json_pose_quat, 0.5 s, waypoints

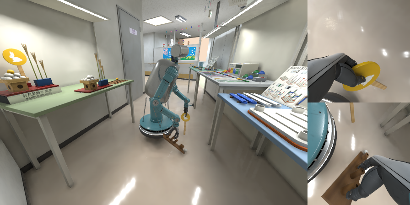R 212 -282 251, -59 -24 -77, 72 28 -64, 78, tips 15 4 125, 21 97 127, 4 95 126. L 399 198 255, -2 -66 -75, 13 -75 65, 4, tips 16 -38 125, 22 -56 125, 4 -57 125. Base. Camera 224 -1296 1036, -18 91 -37, 98 19 -1
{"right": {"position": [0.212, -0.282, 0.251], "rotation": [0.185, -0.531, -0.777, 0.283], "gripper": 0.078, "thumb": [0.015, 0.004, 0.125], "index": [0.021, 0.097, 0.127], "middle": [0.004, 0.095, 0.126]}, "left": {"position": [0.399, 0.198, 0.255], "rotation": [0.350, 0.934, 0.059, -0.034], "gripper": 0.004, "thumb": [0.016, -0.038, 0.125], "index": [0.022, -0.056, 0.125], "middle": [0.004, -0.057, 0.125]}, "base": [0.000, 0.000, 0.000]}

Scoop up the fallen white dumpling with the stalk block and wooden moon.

{"right": {"position": [0.238, -0.274, 0.244], "rotation": [0.184, -0.536, -0.776, 0.278], "gripper": 0.063, "thumb": [0.015, 0.018, 0.125], "index": [0.020, 0.091, 0.128], "middle": [0.005, 0.086, 0.126]}, "left": {"rotation": [0.351, 0.934, 0.059, -0.034], "gripper": 0.000, "thumb": [0.019, -0.059, 0.117], "index": [0.020, -0.043, 0.120], "middle": [0.005, -0.051, 0.122]}}
